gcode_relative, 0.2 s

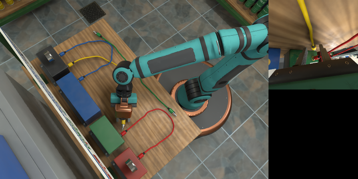R 534 -184 22, 51 48 -72, -68 73 0, 41. Camera 694 -75 990, -29 -16 -94, -67 74 8

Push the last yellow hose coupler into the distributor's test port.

G91 G1 X2.8 Y3.6 Z-2.2 A-0.4 B0.3 C-2.0 S40.9
